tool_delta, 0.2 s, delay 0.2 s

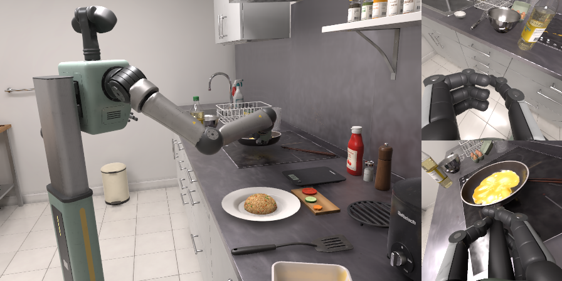R 212 412 1573, 1 49 87, 96 24 -14, 13, tips 0 -6 142, 23 -6 140, 0 24 147, -23 3 145. L -479 375 2026, 66 54 52, 63 -1 -78, 0, tips 0 0 145, 23 -11 109, 0 -11 108, -23 -11 109. Base. Camera 531, -1 25 97, 100 5 0

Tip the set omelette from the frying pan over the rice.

R535489479501506499487t500516492i500500500m500476492r500487494 L499500499500500500500t500500500i500500501m500500500r500500501 B500500500
